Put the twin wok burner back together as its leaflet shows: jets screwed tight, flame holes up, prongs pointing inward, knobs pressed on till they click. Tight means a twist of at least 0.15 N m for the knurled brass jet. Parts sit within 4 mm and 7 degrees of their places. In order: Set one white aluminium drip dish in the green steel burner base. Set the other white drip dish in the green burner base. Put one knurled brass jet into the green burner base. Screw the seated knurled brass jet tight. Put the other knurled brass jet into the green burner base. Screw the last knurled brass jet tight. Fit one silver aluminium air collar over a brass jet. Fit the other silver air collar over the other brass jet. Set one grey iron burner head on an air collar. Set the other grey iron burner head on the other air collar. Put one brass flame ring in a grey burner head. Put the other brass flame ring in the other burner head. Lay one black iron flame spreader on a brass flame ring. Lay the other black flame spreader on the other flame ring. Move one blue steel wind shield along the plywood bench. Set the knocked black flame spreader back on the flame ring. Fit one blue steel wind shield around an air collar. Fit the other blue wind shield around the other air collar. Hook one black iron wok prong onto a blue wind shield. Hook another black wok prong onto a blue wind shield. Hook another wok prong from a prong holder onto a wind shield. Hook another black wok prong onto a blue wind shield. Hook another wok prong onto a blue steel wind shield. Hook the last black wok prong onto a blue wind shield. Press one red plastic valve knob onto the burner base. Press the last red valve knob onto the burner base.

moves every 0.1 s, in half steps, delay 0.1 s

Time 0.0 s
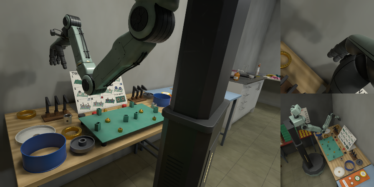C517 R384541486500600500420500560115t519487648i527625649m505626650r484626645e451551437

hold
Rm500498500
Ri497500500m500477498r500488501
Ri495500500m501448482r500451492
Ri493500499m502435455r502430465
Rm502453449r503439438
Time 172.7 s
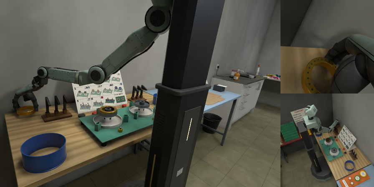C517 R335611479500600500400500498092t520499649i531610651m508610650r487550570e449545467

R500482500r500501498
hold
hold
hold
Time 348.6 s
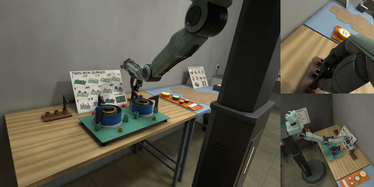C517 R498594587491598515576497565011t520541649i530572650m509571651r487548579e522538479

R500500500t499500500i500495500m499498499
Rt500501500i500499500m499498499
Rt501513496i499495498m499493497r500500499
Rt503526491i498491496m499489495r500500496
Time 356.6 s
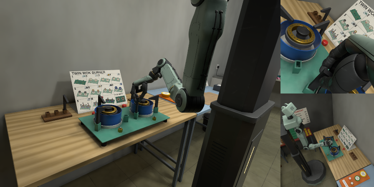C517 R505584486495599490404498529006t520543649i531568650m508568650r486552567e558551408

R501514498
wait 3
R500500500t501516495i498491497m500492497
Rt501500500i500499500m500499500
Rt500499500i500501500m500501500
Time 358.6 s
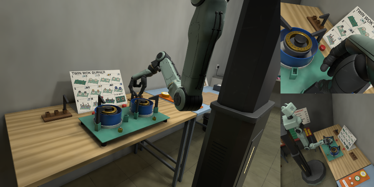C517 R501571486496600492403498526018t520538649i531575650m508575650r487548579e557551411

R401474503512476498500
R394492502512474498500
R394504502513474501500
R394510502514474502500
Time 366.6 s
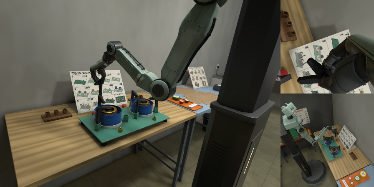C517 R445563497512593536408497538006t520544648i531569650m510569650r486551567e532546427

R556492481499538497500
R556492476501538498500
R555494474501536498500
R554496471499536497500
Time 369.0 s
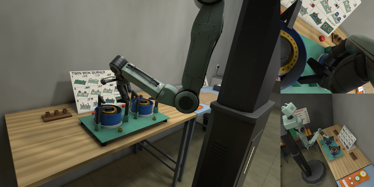C517 R489580471537593508480499598006t520544648i532569649m508569650r486552567e555551410

R500498500
R500500500
R500512500
R500522500
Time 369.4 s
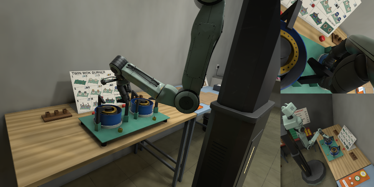C517 R489581471536593508480499598006t520544648i532569649m506568650r486552567e556551410

R500524500
R500522500
R502514501
hold
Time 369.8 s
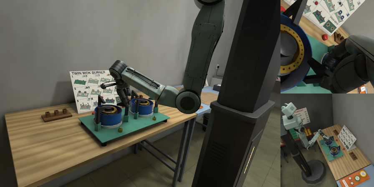C517 R489586471537593508480499598006t520544648i532569649m506568650r486552567e557551409

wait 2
R500500500t501515495i498493498m501492496
Rt499500500i500499500m500499500
Rt500499500i500501500m500501500
hold
Rt500500499i500501500m500501500
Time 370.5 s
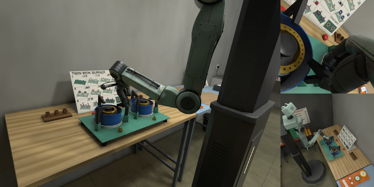C517 R489587471536593508480499598009t520541649i532569650m506569650r486552567e557551409

Ri500501500m499501500
Rt500497500i500505500m499504500
Rt500496500
Ri500503500r500500501
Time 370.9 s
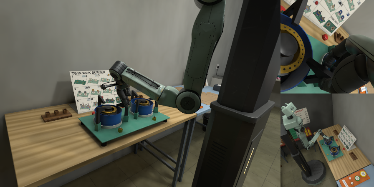C517 R489587471536593509480499598012t520540648i532572650m506571650r486552567e557551409

Rt500499500i499500500m501501500r500498504
Rm502501500r500497507
Rr500497508
Rr500498508
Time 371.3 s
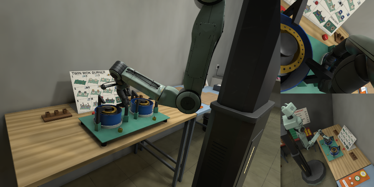C517 R489587471536593509480499598018t520537649i531574650m506574650r487550571e557551409

hold
Rm501500499r500500503
R500486500t500496500i500504500m501504499
R500462500t499493500i500508500m501507500r500500501
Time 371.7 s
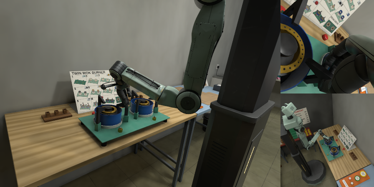C517 R489587471536593508480499598018t520538649i531574650m508575650r487548579e557551409

R494444508501494503500t500490500i500511500m500510500
R484438521500484504500t500489500i500511500m500511500
R475454533498474506500t500490500i500510500m500510500
R468482539497468507500
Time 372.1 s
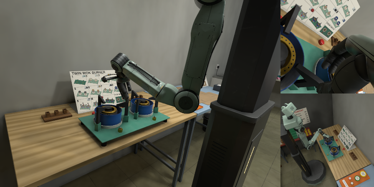C517 R487576473534593511474498597038t520528649i531585650m508585650r487548580e555551410

R467504542496466509500
R467516542496466509500
R465524540496466509500
R463528536496464509500
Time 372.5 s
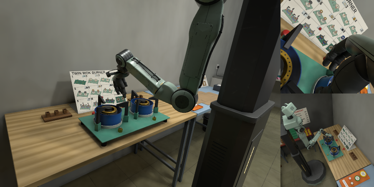C517 R479575483525596515451500587050t519522649i531591650m508591650r487548580e553551411

R461530535494464508500
R459534535494466508500
R457536529494466508500
R456538527494466508500
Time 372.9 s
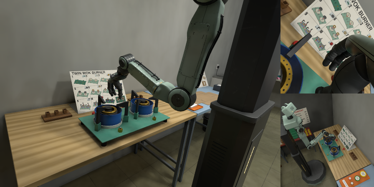C517 R470582491516597516429500571051t519521649i531591650m508591650r487548580e551551414

R455538524492466508500
R454538521491464507500
R451538518491464507500
R450540515491466507500
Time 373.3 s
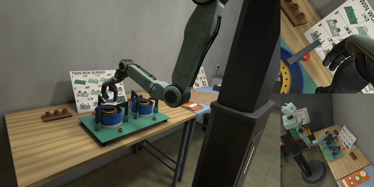C517 R460590496508599513413500549051t519521649i531591650m508591650r487548580e545550420

R447540512491466505500
R445538511491466505500
R444538508490466502500
R445538507490466502500
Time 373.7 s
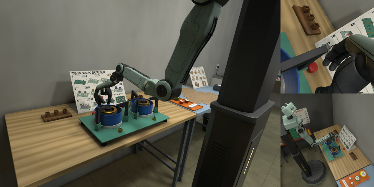C517 R448598499502600508403500525051t519521649i531591650m508591650r487548580e537547430

R447536506490468502500
R455532504492472503500
R471520501495482502500
R487508499
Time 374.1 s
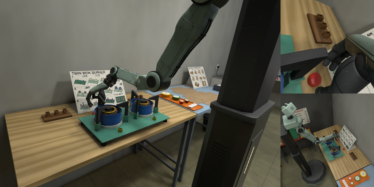C517 R436606501500600502400500500051t519521649i531591650m508591650r487548580e526540443

hold
R501500498
hold
hold
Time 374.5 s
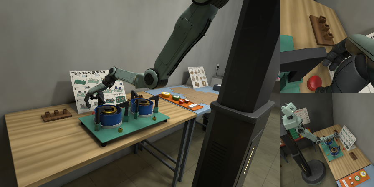C517 R435607500500600501400500498051t519521649i531591650m508591650r487548580e524539444

R500514500
R500530500498498499500
R500542500
R500546500
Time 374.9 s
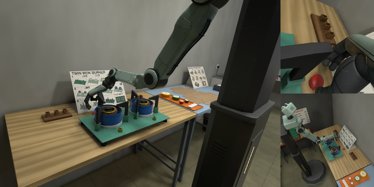C517 R435610500500600500400500497051t519521649i531591650m508591650r487548580e523538445

R501542498
R500530500
R500516500
hold
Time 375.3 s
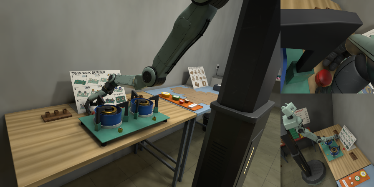C517 R435619500500600500400500497051t519521649i531591650m508591650r487548580e521537447

hold
Rt500503500i500499500m500498500
Rt500506500i500496500m500495500
hold
Rt500504500i500496500m500495500
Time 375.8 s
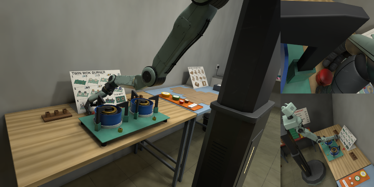C517 R435620500500600500400500497044t519525649i531589650m508588650r487548580e521537447

Rt500504500i500496500m500495500
Ri500496500m500495500
Rt500504500i500496500m500495500
Rt500504500i500496500m500495500
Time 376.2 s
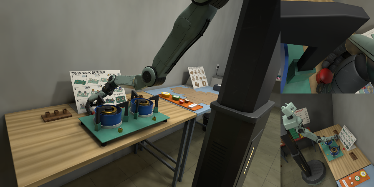C517 R435620500500600500400500497035t519529649i531584650m508582650r487548580e521537447

Rt500501500i500496500m500499500
Rt500499500i500496500
Ri500496501m500501500
Rt500502499i500501500m500499499
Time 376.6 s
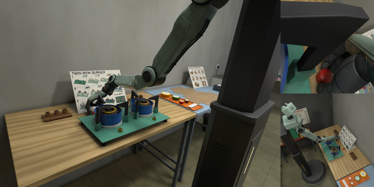C517 R435620500500600500400500497032t519529649i531580650m508581650r487548580e521537447

Rt501512498i500498499m500495498r500500498
Rt501517497i499495498m499492498r500500496
Rt501513497m499493498
Rt501514496i499493498m499492497r500500496
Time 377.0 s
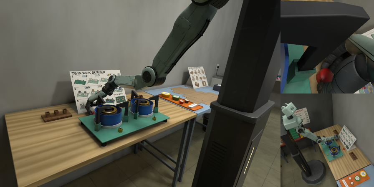C517 R435620500500600500400500497029t520533649i531580650m508581650r487548577e521537447

R500494500t501516496i499492498m500491497r500500497
R500472500r500500497
R503444499t501518496i499491498m500490497r500501497
R503420497t501519495r500501497
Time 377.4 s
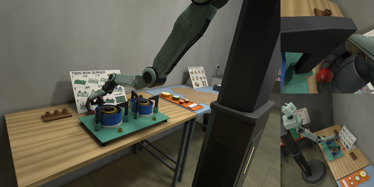C517 R435615500500600500400500497028t520533648i531579650m508580650r487548573e522537446

R504406495500498500500t501522494i499490497m500488496r500501497
R506400492498496499500t501524492i499489496m499487495r500501497
R509398489498496499500
R516400483499494497500i498489497r500501498
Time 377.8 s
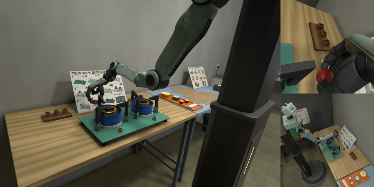C517 R436594499499600500400499495027t520533648i531579649m508580650r487550569e525540443

R523404473499490497500r500502499
R533414460498486499500
R545430447498482499500
R556462435498478499500
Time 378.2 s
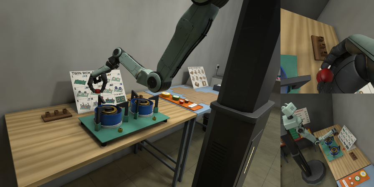C517 R442574492499600501401499487027t520533648i531579649m507580650r487552568e528541441

R562492427497474497500
R565512421497472497500
R564520423498474499500
R566522424498474499500
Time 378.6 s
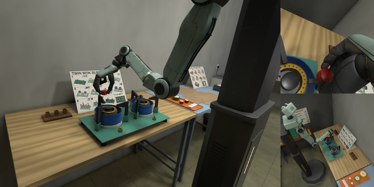C517 R456573475500600501405500468027t520533648i531579649m507580650r487552568e536546432

R566524422498472499500
R566526422496472498500
R564528423497474497500
R562534427499474497500
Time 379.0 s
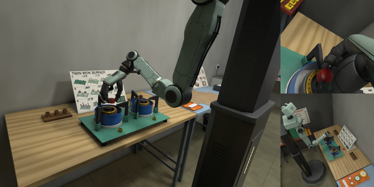C517 R471578458500600500413500450027t520533648i531579649m507580650r487552568e548550420

R559546430498476499500
R550562439498480499500
R540574452498484499500
R525574472498488499500
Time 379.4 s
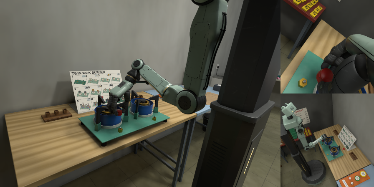C517 R483590444500600500423500436027t520533648i531579649m507580650r487552568e559551407

R512564488t500523493
R503536497
R500510500
hold
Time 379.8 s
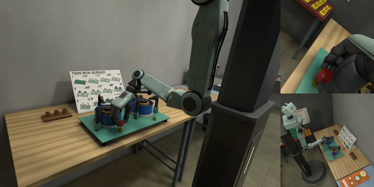C517 R485601441500600499425500433027t519533648i531579649m507580650r487552568e563551403

hold
R502508501
R504516502
R504518502
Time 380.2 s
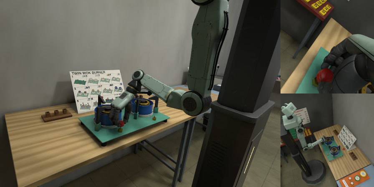C517 R485602441500600499425500433027t519533648i531579649m507580650r487552568e563551403

R502516501
hold
R501504498
hold
